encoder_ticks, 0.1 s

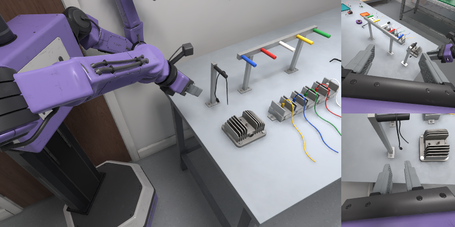R joints 122 10 61 104 68 39 50, 506 123 959, 46 48 -74, 73 -69 0, 29. L joints 29 32 -131 144 7 157 -65, 367 374 1172, 90 -25 -36, -28 -96 -3, 94. Torso joints 692. Camera 600 -403 1410, -23 66 -72, 97 22 -11
3435,2166,2746,3229,2823,2491,2618,29,2375,2416,560,3684,2125,3832,1312,94,692

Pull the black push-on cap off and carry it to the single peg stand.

done
